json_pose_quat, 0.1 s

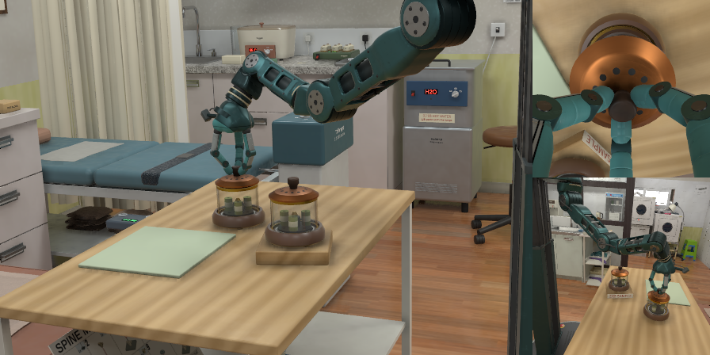R 545 -343 937, 0 0 -100, -86 -50 0, 18, tips 0 -16 152, 16 9 152, -15 9 152. Base. Camera 86 1529 1385, 20 -95 -24, -98 -19 -4
{"arm": {"position": [0.545, -0.343, 0.937], "rotation": [0.000, 0.867, -0.498, -0.002], "gripper": 0.018, "thumb": [0.000, -0.016, 0.152], "index": [0.016, 0.009, 0.152], "middle": [-0.015, 0.009, 0.152]}, "base": [0.000, 0.000, 0.000]}

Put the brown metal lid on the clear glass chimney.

{"arm": {"position": [0.545, -0.342, 0.933], "gripper": 0.003, "thumb": [0.000, -0.002, 0.145], "index": [-0.002, -0.001, 0.142], "middle": [0.002, -0.001, 0.142]}}
